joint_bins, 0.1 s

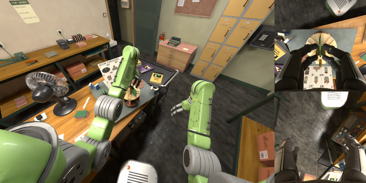R joints 7 -25 96 45 110 159 13, 469 -248 215, 0 0 -100, 0 100 0, 126, tips 18 -74 147, 18 74 147, -18 74 147, -18 -74 147. L joints -7 22 81 14 117 153 79, 595 128 301, 3 -1 -100, -71 71 -3, 12, tips 19 13 146, 18 -14 146, -18 -14 146, -18 14 146. Torso joints 848. Base. Head 10 48. Camera 112 13 792, 66 12 -75, 17 -98 0

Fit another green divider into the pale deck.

128 128 129 127 128 128 128 255 128 128 128 128 128 128 128 128 128 128 128 128 133 132 132 123 126 128 102 24 128 128 128 128 128 128 128 128 128 128 128 128 127 128 128 128 128 128
